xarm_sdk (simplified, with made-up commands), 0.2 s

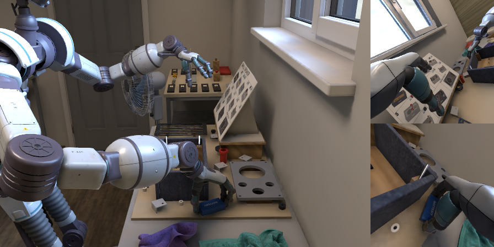R 688 -242 884, 0 0 -100, 92 40 0, 87, tips 22 2 153, 34 109 154, 9 110 154. L 658 385 1163, 32 -35 -88, -58 66 -48, 119, tips 21 14 152, 30 -130 154, 6 -130 154. Base. Camera 629 -1273 1588, -2 93 -37, 100 1 -3
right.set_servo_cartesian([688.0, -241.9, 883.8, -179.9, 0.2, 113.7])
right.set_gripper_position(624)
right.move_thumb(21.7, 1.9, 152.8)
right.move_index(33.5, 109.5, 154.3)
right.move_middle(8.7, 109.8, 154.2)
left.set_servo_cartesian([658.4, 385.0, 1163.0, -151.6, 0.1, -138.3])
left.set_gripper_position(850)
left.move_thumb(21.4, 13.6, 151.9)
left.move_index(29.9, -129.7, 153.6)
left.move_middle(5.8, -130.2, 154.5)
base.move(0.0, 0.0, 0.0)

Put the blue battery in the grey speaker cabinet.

right.set_servo_cartesian([687.9, -242.0, 885.5, -179.9, 0.2, 113.7])
right.set_gripper_position(500)
right.move_thumb(22.1, 24.8, 152.8)
right.move_index(33.1, 98.9, 154.3)
right.move_middle(8.7, 101.2, 153.5)
left.set_servo_cartesian([658.3, 385.0, 1163.1, -151.6, 0.1, -138.3])
left.move_thumb(21.3, 13.5, 151.9)
left.move_index(30.0, -129.6, 153.6)
left.move_middle(5.8, -130.1, 154.5)
